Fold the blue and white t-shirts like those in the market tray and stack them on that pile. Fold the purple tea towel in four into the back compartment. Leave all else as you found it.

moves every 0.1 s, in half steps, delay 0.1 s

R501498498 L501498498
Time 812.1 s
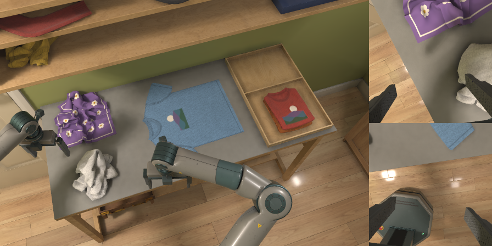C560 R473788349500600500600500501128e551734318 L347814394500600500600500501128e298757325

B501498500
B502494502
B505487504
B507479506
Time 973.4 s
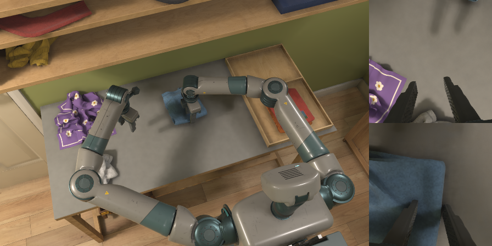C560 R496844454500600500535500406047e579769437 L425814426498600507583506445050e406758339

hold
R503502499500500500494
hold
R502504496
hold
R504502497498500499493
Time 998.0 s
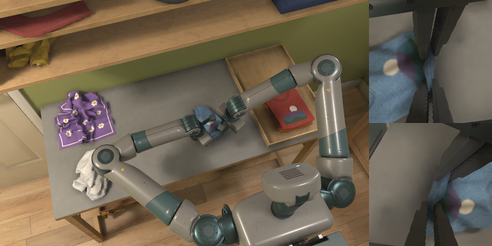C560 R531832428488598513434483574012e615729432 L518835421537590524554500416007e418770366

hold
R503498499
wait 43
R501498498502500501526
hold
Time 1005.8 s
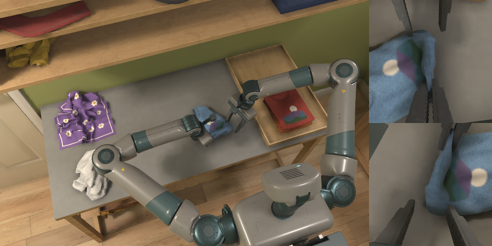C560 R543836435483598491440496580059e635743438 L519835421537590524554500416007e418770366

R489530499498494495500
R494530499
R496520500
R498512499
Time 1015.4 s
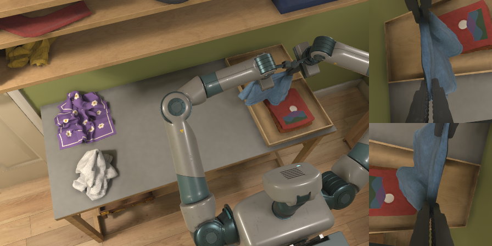C560 R604776471488592536471462588005e686728405 L572776460518588544529538412007e485727395

R563500553512504502500 L558500557512504504500
R560500554512504502500 L555500558512504502500
R556500556512504502500 L553502559512502502500
R553506559512502504500 L549506562514502503500e573518515
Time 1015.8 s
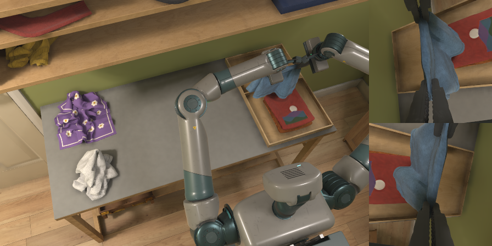C560 R615777480487590542474456586005e692734403 L582777470517586548526543414007e497729398

R549512562512502504500e516528499 L546512562512500504500e574520514
R539514554 L537514555512500504500
R527512543508502502500 L527512543
R514506525 L512506524506500501500
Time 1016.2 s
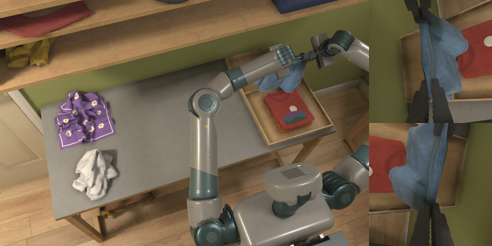C560 R623779489486587547475451584005e695738403 L590779480516583553525548416007e507732400

L503502511
R502498501503500499500
R499496497
hold
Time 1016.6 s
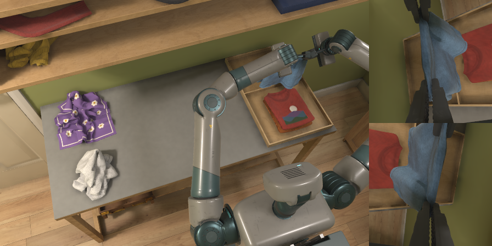C560 R624780492486586548476450583005e695738403 L591780482516583554525550417007e509733400

hold
hold
hold
R497496496 L494496495
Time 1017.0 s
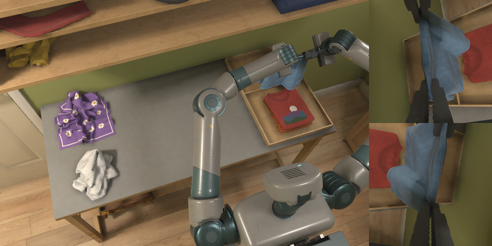C560 R624780492486586548476450583005e695738403 L592780482516583554525550417007e509733400

hold
R497496496 L494496495
hold
hold
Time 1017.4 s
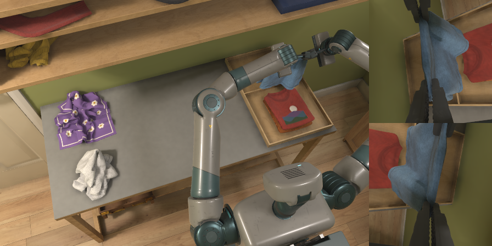C560 R624780492486586548476450583005e695738403 L591780482516583554525550417007e508733400

hold
L496498498
hold
hold
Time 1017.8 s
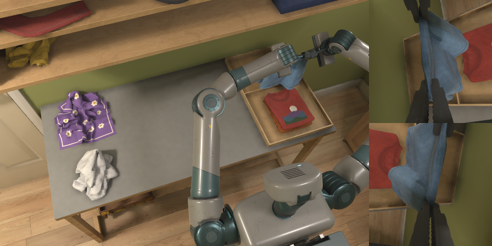C560 R624780492486586548476450583005e695738403 L591780482516583554525550417007e508733400

hold
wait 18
R501506494500500500500 L502506492
R502516488499498502500 L506516488503502499500
R507532479498496504500 L511532479504504497500
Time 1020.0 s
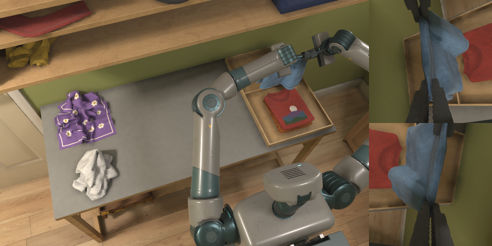C560 R624780491486586548476450583005e695739403 L591780482516583554525550417007e508733400

R508544471497496505500 L514544473503504495500
R510550463 L514550464
R510552458 L512554459e486514506
R513550453 L513552453
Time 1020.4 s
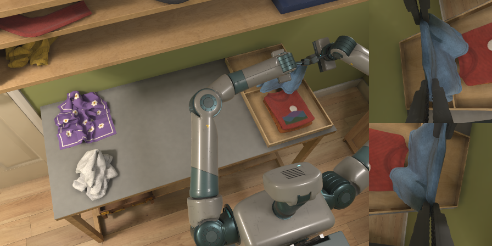C560 R625786488483587547475450583005e699743401 L593786479519581555525550417007e505735401

R514548451 L512550450
R513548448 L513548448
R513548448 L513548448
R513548448 L513548448
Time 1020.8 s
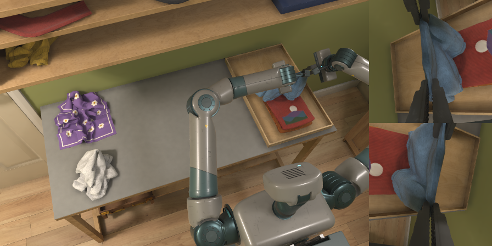C560 R628796480483587547475450583005e706751396 L596796470519581555525550417007e503736402

R513548448 L513548448
R513546448e529538470 L513548448e507508504
R513546448e530538468 L513548448
R513546448e527540469 L513546448
